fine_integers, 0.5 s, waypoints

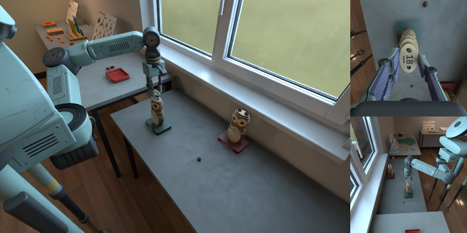R 650 118 235, 0 0 -100, 99 -16 0, 35. Base. Camera 186 -438 697, 55 51 -66, 68 -73 1
64974,11755,23542,23942,20292,-17,3459,0,0,0

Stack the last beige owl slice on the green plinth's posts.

65025,11645,21136,23967,20307,25,4959,-3,-6,-2
